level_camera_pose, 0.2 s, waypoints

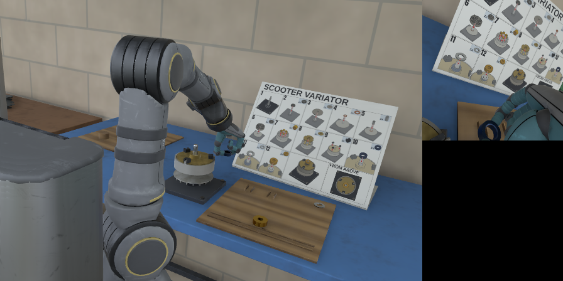R 76 347 897, -7 98 16, 90 -1 44, 10, tips 15 23 90, 15 55 91, 5 37 54. Base. Camera 456, 3 32 95, 100 -9 0
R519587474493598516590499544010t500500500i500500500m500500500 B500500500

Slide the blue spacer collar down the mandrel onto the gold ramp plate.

R502580477490598515584500554000t500505497i501494498
